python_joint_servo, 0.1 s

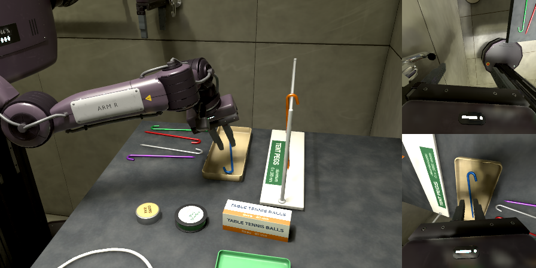R joints 43 -14 -26 58 -62 -70 162, 576 145 57, 24 33 -91, -88 -32 -34, 20. L joints 125 -7 84 135 70 31 135, 202 474 231, 0 0 -100, 0 -100 0, 110. Torso joints 644. Camera 838 -583 508, -36 80 -48, 92 40 -3
right.servo_j([0.757, -0.253, -0.460, 1.019, -1.082, -1.222, 2.832])
right.gripper.move(0.020)
left.servo_j([2.190, -0.119, 1.469, 2.351, 1.217, 0.542, 2.349])
left.gripper.move(0.110)
torso.move(0.644)

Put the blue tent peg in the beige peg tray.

right.servo_j([0.735, -0.260, -0.446, 1.153, -1.140, -1.316, 2.874])
